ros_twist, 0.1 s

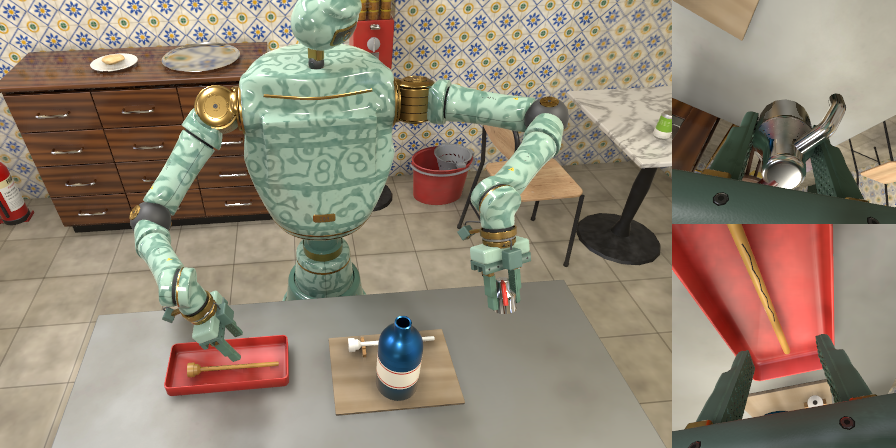R 478 -224 86, 0 40 -92, -100 1 0, 56. L 530 339 223, 46 10 -88, -31 95 -5, 45. Base. Camera 1180 -52 991, -77 6 -64, 9 100 -1

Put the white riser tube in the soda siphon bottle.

right_twist: {linear: {x: -0.014, y: 0.267, z: -0.001}, angular: {x: 0.00, y: 0.00, z: 0.00}}
right_gripper: {position: 0.056}
left_twist: {linear: {x: 0.000, y: 0.000, z: 0.000}, angular: {x: 0.00, y: 0.00, z: 0.00}}
left_gripper: {position: 0.035}
cmd_vel: {linear: {x: 0.000, y: 0.000}, angular: {z: 0.00}}
